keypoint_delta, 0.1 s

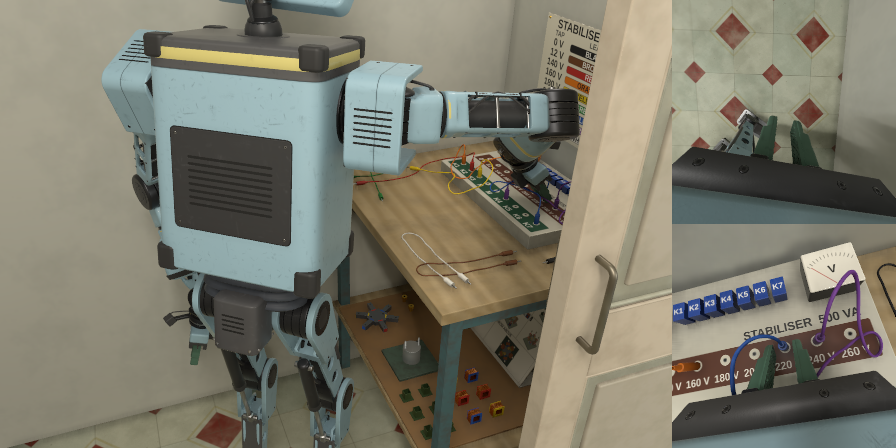R 533 802 1466, 53 83 17, 32 -1 -95, 25. L -409 1208 1302, -25 97 -7, -14 4 99, 20. Base. Camera 1682, -1 52 86, 100 2 0

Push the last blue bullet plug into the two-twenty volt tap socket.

R500500501498500505502500493 L500500500 B500500500
